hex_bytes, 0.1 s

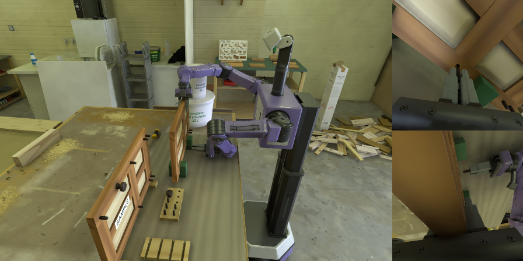R -73 582 1208, -4 92 -38, 99 0 -10, 28. L -13 795 1142, -100 0 10, 9 -50 86, 9. Base. Camera 866, 0 51 86, 100 0 0

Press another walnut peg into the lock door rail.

800800800800800800CE5800800800800800800FFF800800800
